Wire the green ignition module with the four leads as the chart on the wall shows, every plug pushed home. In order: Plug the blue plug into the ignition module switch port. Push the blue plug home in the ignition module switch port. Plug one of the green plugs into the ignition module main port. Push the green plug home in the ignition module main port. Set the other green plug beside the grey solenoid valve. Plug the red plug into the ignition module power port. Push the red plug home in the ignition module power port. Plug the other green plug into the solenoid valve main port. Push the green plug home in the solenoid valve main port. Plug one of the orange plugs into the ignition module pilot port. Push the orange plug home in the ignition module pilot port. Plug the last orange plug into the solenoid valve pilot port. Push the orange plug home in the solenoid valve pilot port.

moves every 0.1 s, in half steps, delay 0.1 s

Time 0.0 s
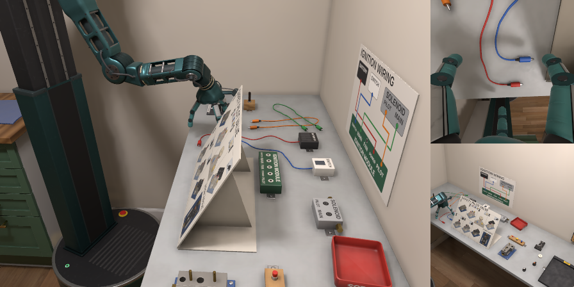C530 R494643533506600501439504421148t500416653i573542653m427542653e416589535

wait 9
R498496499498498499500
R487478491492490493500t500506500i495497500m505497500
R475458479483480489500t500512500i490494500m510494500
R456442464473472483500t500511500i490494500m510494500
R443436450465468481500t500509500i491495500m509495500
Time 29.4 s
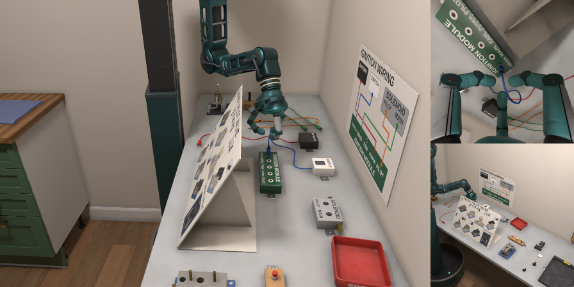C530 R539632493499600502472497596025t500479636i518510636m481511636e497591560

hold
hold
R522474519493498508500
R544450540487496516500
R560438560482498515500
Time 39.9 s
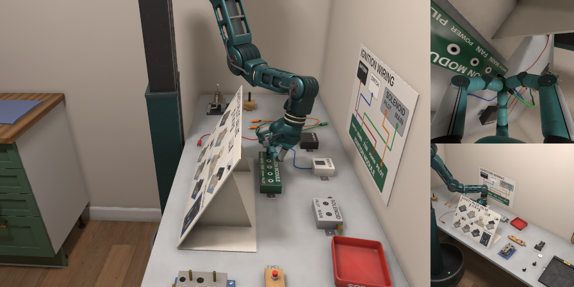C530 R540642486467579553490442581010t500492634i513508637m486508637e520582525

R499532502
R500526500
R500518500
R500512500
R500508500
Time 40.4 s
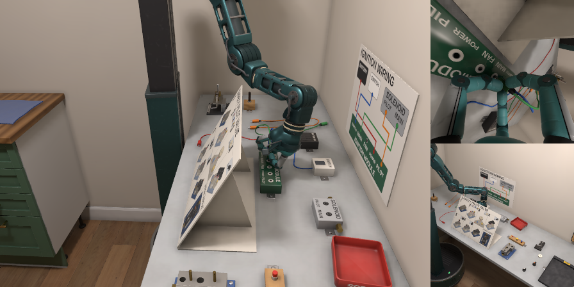C530 R539648486467578553490442580010t500492633i513508637m486508637e521581524

R500506500498500499500
R499502497488500493500
R497500496475502487500
R497500496471504482500
R496498495469504481500t500501500
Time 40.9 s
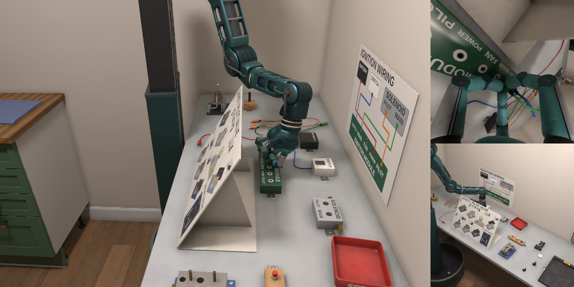C530 R540649485473586544487452587009t500492633i513508637m486508637e518584529

R496498495469504481500
R496498495468504483500
R497498494468504483500i491495494
R498500495469504481500
R497500496469504481500
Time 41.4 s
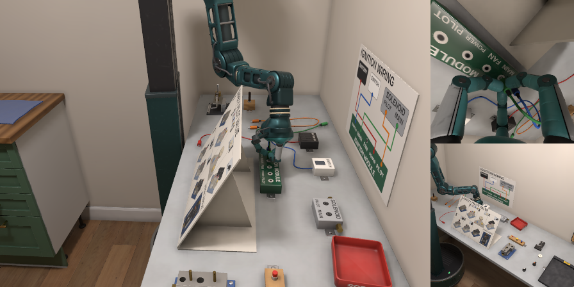C530 R539648484489597520484479596008t500493633i513507637m486508637e508590543

R496500498471502482500
R496502498479502488500
R499506497
R501508498498500499500
R501510498t500500499
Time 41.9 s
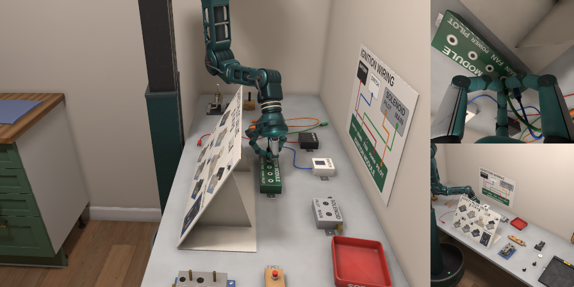C530 R539648483499600503485497599009t500493634i513508637m486508636e501591554

R499508497
hold
hold
hold
R501508498t500504498i487492491m512493492
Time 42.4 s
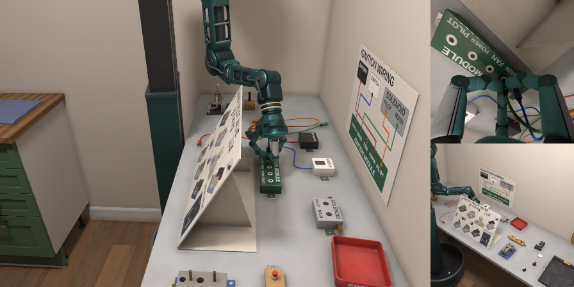C530 R539649483499600503485497599009t500492633i513507637m487508636e501591554

R499510497t500507495i483490486m516490487
R499512497m517490487
R499514497
hold
hold
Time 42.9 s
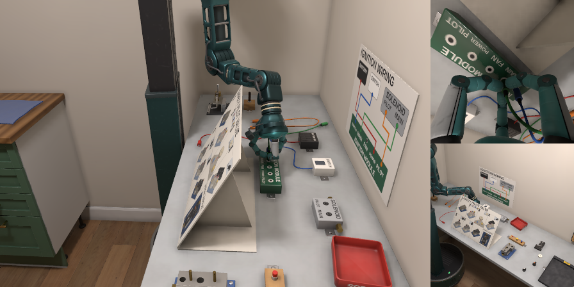C530 R539650483500600503485497599009t500493633i513507636m486508636e501591554

hold
R498508499t500503498i491494494m509494495
R498504499t500500499i499500500m501500500
R500502500t500499500i501500500m499500500
R499502502t500498500i502501500m499501500
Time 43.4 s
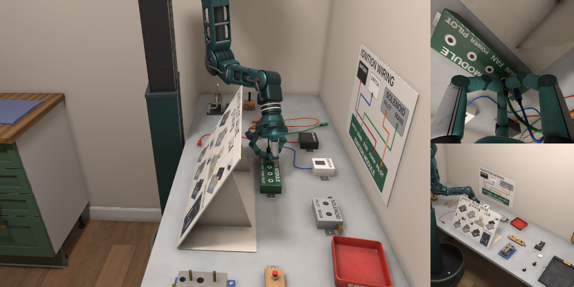C530 R539650483499600503485496599009t500492632i513508637m486508636e501591554

R500500504t500497501i502501500m498501500
R499498506t500497500i502501500m498501500
R499496506
R500494504t500496501i500500499m500500501
Ri499500500m501499500
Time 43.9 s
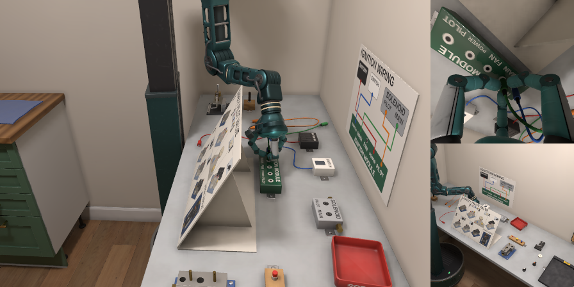C530 R539649484499600503485497599015t500488633i516509637m484509636e501591555

hold
Rt500498502
Rt500498502
Rt500501502i498499500m502499500
R499500502t500504501i496497500m504498500
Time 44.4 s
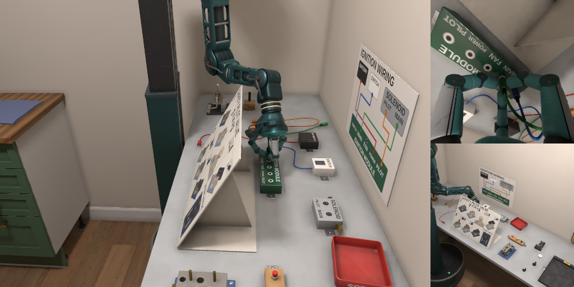C530 R539649484499600503485497599017t500484636i515509637m485509636e500591555

R498502504m504498500
Rt500504500i498499500m502499500
Rt500502498i496498497m504498497
Rt500508494i488493490m512493490
R500504500t500513489i481489482m519489483
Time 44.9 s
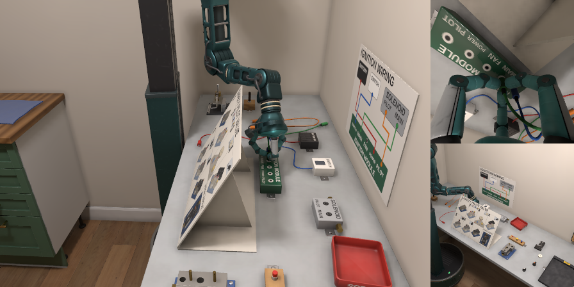C530 R539649485499600503485497599010t500488636i512507636m488507636e500591555

R501504498t500515488i479488481m521488481
R500506500m520488482
R500510500
R500514500
R500518500i480488482
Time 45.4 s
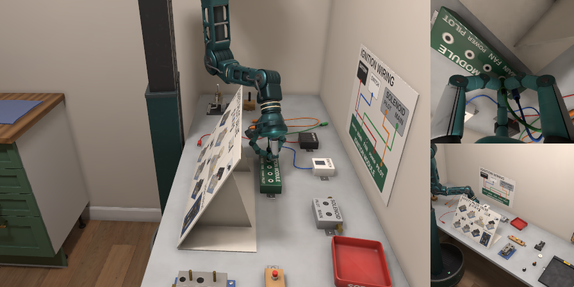C530 R539649484500600503485497599009t500489635i511507635m488507635e500591555

R499522502
R499522502
R499516502
hold
hold
